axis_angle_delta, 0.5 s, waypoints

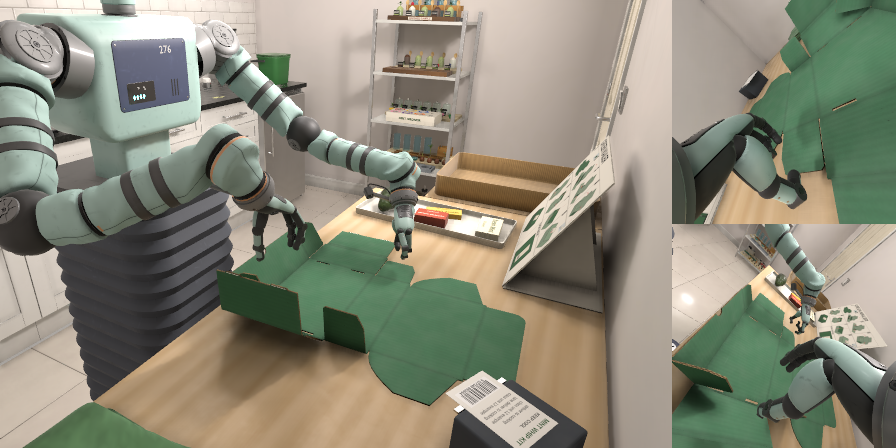R 456 -139 166, 0 -2 -100, 29 96 -2, 56, tips 12 5 105, 17 74 105, 3 74 106. L 569 188 29, 6 -10 -99, -52 84 -12, 27, tips 13 -12 91, 13 -67 92, 6 -36 62. Base. Camera 855 -722 528, -40 82 -41, 89 45 2

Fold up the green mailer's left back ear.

right position: 0.6 8.5 -3.0; rotation: -0.11 0.04 -0.99 19.2; gripper: 6.0; thumb: 0.0 -0.2 0.0; index: 0.0 0.1 0.0; middle: 0.0 0.2 0.0
left position: 0.0 0.1 0.0; rotation: 0.90 -0.33 0.28 0.1; gripper: 2.8; thumb: 0.0 0.1 -0.1; index: 0.0 0.1 -0.1; middle: 0.0 0.0 0.0
base: 0.0 0.0 0.0
